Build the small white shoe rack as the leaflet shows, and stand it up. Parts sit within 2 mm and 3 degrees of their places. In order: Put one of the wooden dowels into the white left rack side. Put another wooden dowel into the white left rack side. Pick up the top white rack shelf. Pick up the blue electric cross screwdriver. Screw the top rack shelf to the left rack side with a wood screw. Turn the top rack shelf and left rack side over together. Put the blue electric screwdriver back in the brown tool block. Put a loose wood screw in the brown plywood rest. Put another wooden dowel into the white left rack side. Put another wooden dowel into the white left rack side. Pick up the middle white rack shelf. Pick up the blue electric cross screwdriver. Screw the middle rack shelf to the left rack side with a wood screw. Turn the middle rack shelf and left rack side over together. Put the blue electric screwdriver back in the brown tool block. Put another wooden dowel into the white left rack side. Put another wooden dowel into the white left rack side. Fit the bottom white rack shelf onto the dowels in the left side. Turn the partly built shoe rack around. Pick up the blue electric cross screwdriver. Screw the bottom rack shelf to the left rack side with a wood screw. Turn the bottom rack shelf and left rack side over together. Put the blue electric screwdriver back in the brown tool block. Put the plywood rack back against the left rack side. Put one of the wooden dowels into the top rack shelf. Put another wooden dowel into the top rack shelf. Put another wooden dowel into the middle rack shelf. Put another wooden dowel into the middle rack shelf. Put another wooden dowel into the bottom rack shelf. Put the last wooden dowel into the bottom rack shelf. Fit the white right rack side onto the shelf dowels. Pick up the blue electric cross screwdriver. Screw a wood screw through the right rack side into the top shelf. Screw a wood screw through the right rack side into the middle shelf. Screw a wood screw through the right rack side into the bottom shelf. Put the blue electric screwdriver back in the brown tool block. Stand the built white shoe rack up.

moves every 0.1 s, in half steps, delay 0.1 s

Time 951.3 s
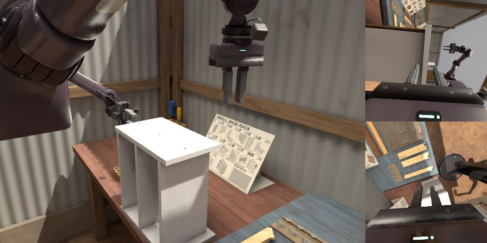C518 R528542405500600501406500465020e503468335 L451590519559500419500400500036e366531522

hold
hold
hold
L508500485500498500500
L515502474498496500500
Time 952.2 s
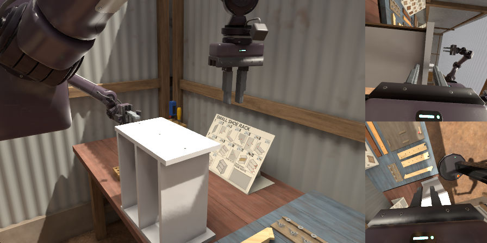C518 R528542405500600501406500465020e503468335 L455591513561500420500400501036e364534520

L510498484
L506498485
L503498490
hold
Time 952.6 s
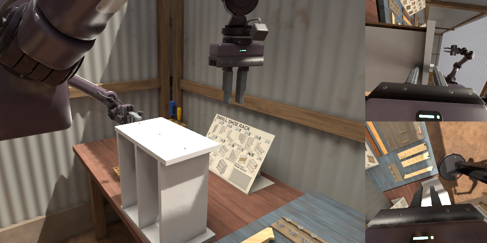C518 R528542405500600501406500465020e503468335 L457591510561500421500400501036e363535520

L499498496
L499498496500500500464
hold
hold
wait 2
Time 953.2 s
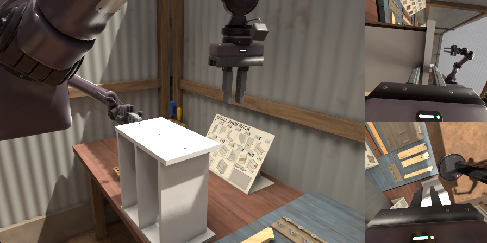C518 R528542405500600501406500465020e503468335 L457591510561499421500400501016e363535520

hold
hold
hold
L506468487509500507500
L510436483516500512500
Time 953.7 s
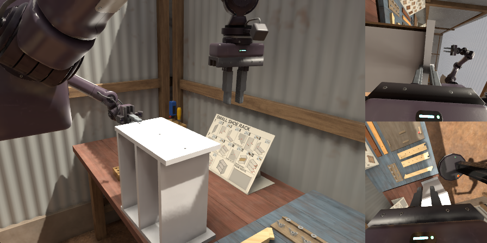C518 R528542405500600500406500465020e503468335 L457591510561501421501400500016e363535520

L500408498520502513500
L475402526520500515500
L458408550520500513500
L449412568516498512500
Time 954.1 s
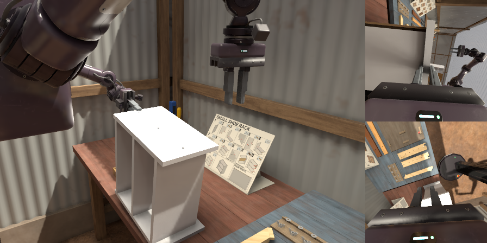C518 R529542405500600501406500465020e502468334 L455577512558521422513402483016e355524521

L448424576516496512500
L452436573514496510500
L463450556511496509500
L479458537509496507500
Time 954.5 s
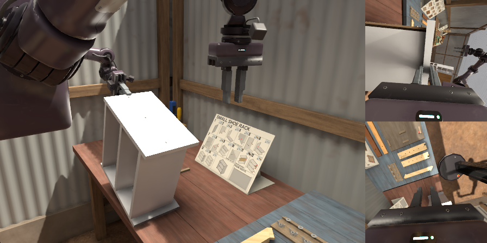C518 R528542406500600500406500465020e502468335 L442565528555538426523408469016e356513522

L483462527507496505500
L479462525507496505500
L476458528511496509500
L476454530516496514500
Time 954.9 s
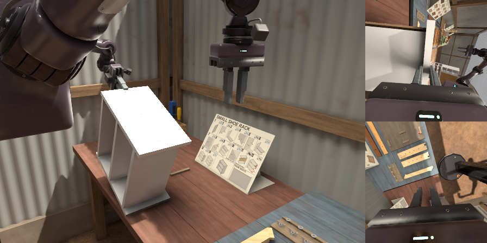C518 R528542405500600500406500465020e502468334 L439562534553545428527411463016e358509523

L488454512518496516500
L513458478521496517500
L539466444518498516500
L550472422516500514500
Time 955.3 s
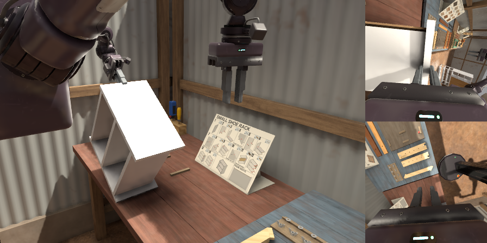C518 R527542406500600500406500465020e502468334 L440556533547565440540424449016e352502521

L555478418514502512500
L555480418514504512500e525482509
L554484420514504510500e538472509
L552488422514504510500
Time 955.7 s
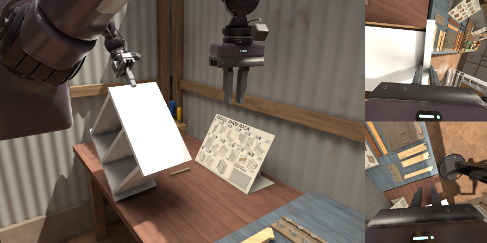C518 R528542405500600500406500465020e502468334 L453557516540577449547436440016e354501521

L552490422514504510500
L554494420514504510500
L554498420516502512500
L554502420516502512500
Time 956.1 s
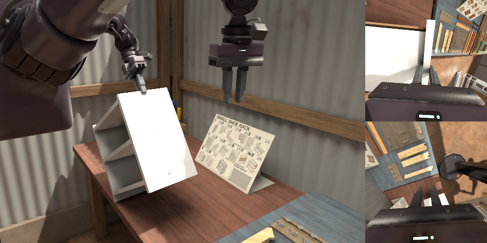C518 R528542406500600500406500465020e502468334 L463559502533585458552447433016e362497523

L554506422516502512500
L554510422516502512500e613468497
L554512424514502512500e621470485
L552516426514502512500e624474475
